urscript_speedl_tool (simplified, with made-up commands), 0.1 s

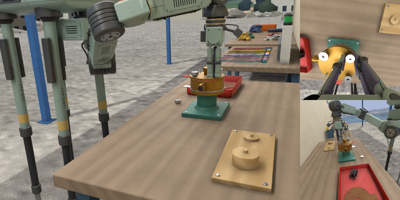R 213 189 944, 0 100 0, -34 0 -94, 23. Base. Camera 350, -1 29 96, 100 5 0

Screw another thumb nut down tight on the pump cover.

speedl(in_tool([0.000, 0.000, 0.000, 0.00, 0.00, 0.60]), a=5)
rq_move(230)
set_base([0.000, 0.000, 0.00])
